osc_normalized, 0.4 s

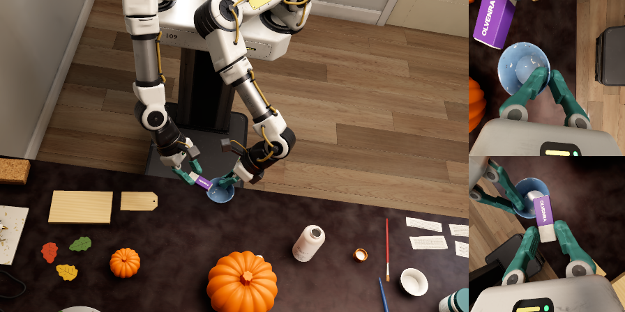R 519 -5 151, 25 55 -79, 92 -40 1, 20. L 496 81 101, 16 -55 -82, -91 25 -34, 2. Camera 1098 3 1126, -55 8 -83, -7 99 14

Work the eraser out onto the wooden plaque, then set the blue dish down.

[0.055, -0.514, -0.022, -0.013, 0.003, -0.421, 1.00, 0.038, 0.121, -0.007, 0.000, 0.000, 0.000, 1.00]
